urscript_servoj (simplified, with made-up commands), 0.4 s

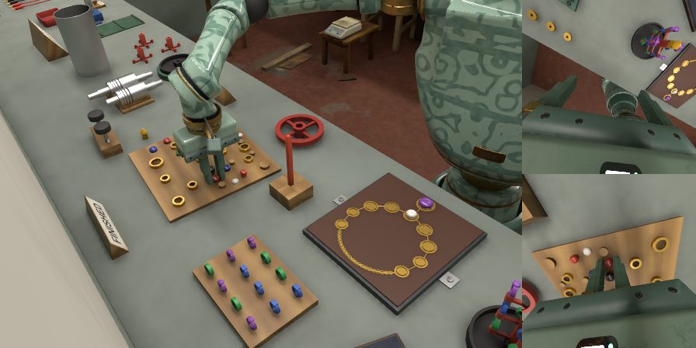R joints 87 69 -83 92 116 -102 -11, 497 -435 886, 0 0 -100, 92 -40 0, 17. L joints 121 51 -90 108 153 -127 104, 457 242 1087, 0 0 -100, 0 -100 0, 110. Torso joints 274. Base. Camera 944 49 1450, -58 -47 -66, -57 82 -8
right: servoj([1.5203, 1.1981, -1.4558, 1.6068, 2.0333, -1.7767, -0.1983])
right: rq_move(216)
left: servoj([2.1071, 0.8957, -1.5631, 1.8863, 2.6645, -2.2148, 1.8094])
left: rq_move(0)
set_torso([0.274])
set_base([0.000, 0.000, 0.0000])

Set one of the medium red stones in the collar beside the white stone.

right: servoj([1.6378, 1.1602, -1.4500, 1.6508, 2.1541, -1.9387, -0.0010])
right: rq_move(230)
left: servoj([2.1061, 0.8964, -1.5629, 1.8854, 2.6638, -2.2148, 1.8079])
